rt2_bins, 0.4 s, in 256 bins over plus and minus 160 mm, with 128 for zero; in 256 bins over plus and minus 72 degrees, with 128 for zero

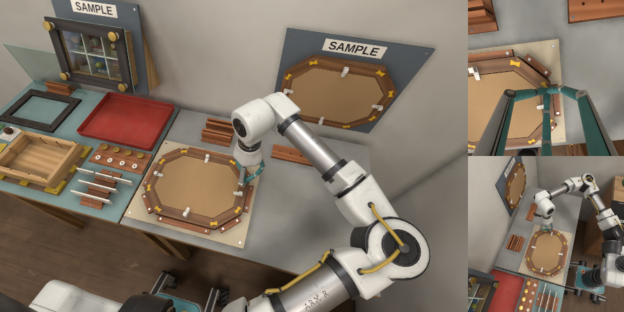R 538 -191 903, 1 0 -100, -60 -80 0, 0, tips 0 -3 199, 5 4 199, -4 4 199. Base. Camera 186 -238 1583, 53 13 -84, 25 -97 1

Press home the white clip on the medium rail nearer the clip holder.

0 84 132 140 128 128 128 255 128 123 130 135 132 132 122 132 132 128 128 128
